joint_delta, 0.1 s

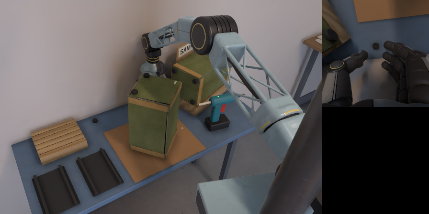R joints -12 71 7 53 -7 57 -84, 923 225 77, 0 0 -100, -21 98 0, 36, tips 0 -31 176, 30 29 178, 0 29 178, -30 29 178. Torso joints 572. Base. Camera -243 426 986, 74 -16 -65, -19 -98 3

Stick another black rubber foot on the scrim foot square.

R505517504499502484496499t500501499i500500500m500500500r500501500 B500500500
